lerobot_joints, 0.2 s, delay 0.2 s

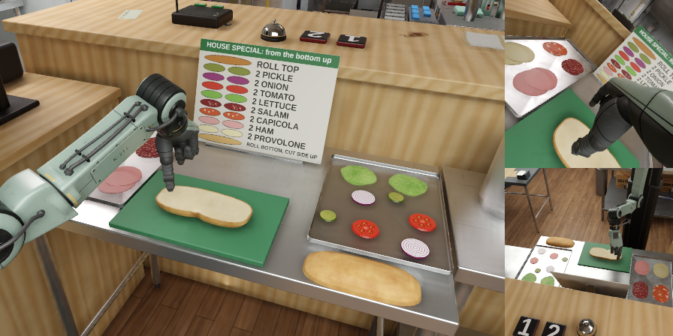R joints 9 0 111 20 -80 -33, 549 14 92, 0 -1 -100, 90 44 -1, 59, tips 19 1 149, 19 107 150, 8 53 89, -14 48 80. Torso joints 787. Base. Camera -44 -516 609, 73 40 -54, 50 -86 4
{"j1.pos": 8.6, "j2.pos": 0.4, "j3.pos": 110.7, "j4.pos": 20.1, "j5.pos": -80.2, "j6.pos": -33.0, "grip.pos": 52, "thumb_x.pos": 19.4, "thumb_y.pos": 1.4, "thumb_z.pos": 149.4, "index_x.pos": 19.2, "index_y.pos": 106.9, "index_z.pos": 150.0, "middle_x.pos": 7.5, "middle_y.pos": 52.8, "middle_z.pos": 89.3, "ring_x.pos": -13.8, "ring_y.pos": 48.4, "ring_z.pos": 79.6, "t1.pos": 786.5, "forward.pos": 0.0, "left.pos": 0.0, "turn_left.pos": 0.0}

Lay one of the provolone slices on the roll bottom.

{"j1.pos": -1.9, "j2.pos": 3.1, "j3.pos": 107.4, "j4.pos": 22.7, "j5.pos": -81.0, "j6.pos": -36.9, "grip.pos": 35, "thumb_x.pos": 19.3, "thumb_y.pos": 13.0, "thumb_z.pos": 149.2, "index_x.pos": 19.2, "index_y.pos": 89.8, "index_z.pos": 150.1, "middle_x.pos": 7.9, "middle_y.pos": 52.6, "middle_z.pos": 89.8, "ring_x.pos": -13.8, "ring_y.pos": 48.5, "ring_z.pos": 79.5, "t1.pos": 786.5, "forward.pos": 0.0, "left.pos": 0.0, "turn_left.pos": 0.0}
